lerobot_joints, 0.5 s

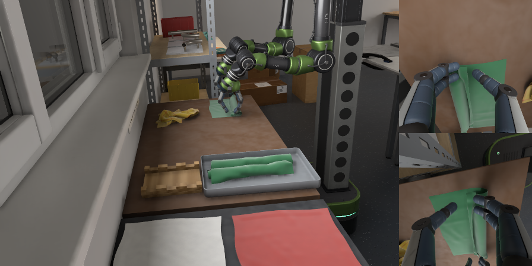R joints -35 1 104 -26 -74 -139, 466 -5 852, 0 0 -100, -100 9 0, 29, tips 0 -24 146, 12 23 147, -12 22 147. L joints 7 -8 111 15 -65 157, 475 241 835, 0 0 -100, 97 -25 0, 23, tips 0 21 146, 12 -19 146, -12 -19 146. Torso joints 656. Base. Camera 670 1746 1370, -3 -92 -39, -100 6 -7
{"right_j1.pos": -35.3, "right_j2.pos": 1.0, "right_j3.pos": 104.1, "right_j4.pos": -25.9, "right_j5.pos": -74.2, "right_j6.pos": -139.3, "right_grip.pos": 23, "right_thumb_x.pos": 0.0, "right_thumb_y.pos": -24.0, "right_thumb_z.pos": 145.6, "right_index_x.pos": 11.5, "right_index_y.pos": 22.7, "right_index_z.pos": 146.6, "right_middle_x.pos": -11.5, "right_middle_y.pos": 22.5, "right_middle_z.pos": 147.0, "left_j1.pos": 6.6, "left_j2.pos": -8.2, "left_j3.pos": 110.7, "left_j4.pos": 14.7, "left_j5.pos": -65.1, "left_j6.pos": 156.9, "left_grip.pos": 19, "left_thumb_x.pos": 0.0, "left_thumb_y.pos": 21.0, "left_thumb_z.pos": 145.6, "left_index_x.pos": 11.5, "left_index_y.pos": -19.4, "left_index_z.pos": 146.3, "left_middle_x.pos": -11.5, "left_middle_y.pos": -19.4, "left_middle_z.pos": 146.4, "t1.pos": 655.9, "forward.pos": 0.0, "left.pos": 0.0, "turn_left.pos": 0.0}

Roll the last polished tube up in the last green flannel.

{"right_j1.pos": -36.3, "right_j2.pos": -2.8, "right_j3.pos": 112.4, "right_j4.pos": -25.5, "right_j5.pos": -78.4, "right_j6.pos": -141.1, "right_grip.pos": 45, "right_thumb_x.pos": 0.0, "right_thumb_y.pos": -37.0, "right_thumb_z.pos": 145.6, "right_index_x.pos": 11.5, "right_index_y.pos": 35.9, "right_index_z.pos": 146.6, "right_middle_x.pos": -11.5, "right_middle_y.pos": 36.5, "right_middle_z.pos": 147.0, "left_j1.pos": 7.3, "left_j2.pos": -7.3, "left_j3.pos": 114.7, "left_j4.pos": 14.7, "left_j5.pos": -70.0, "left_j6.pos": 157.5, "left_grip.pos": 93, "left_thumb_x.pos": 0.0, "left_thumb_y.pos": 71.2, "left_thumb_z.pos": 146.0, "left_index_x.pos": 11.5, "left_index_y.pos": -69.0, "left_index_z.pos": 146.9, "left_middle_x.pos": -11.5, "left_middle_y.pos": -69.0, "left_middle_z.pos": 147.0, "t1.pos": 655.9, "forward.pos": 0.0, "left.pos": 0.2, "turn_left.pos": 0.0}
